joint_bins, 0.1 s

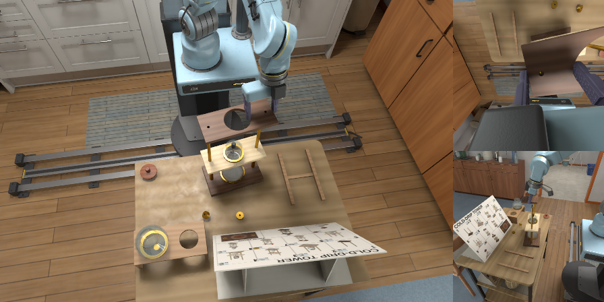R joints -28 15 -10 108 -12 50 -6, 520 153 1094, 25 5 -97, 17 -98 0, 63. Torso joints 530. Base. Camera 1001 -48 1742, -49 8 -87, 15 99 0

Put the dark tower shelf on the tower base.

128 128 128 131 129 125 129 193 128 128 128 128
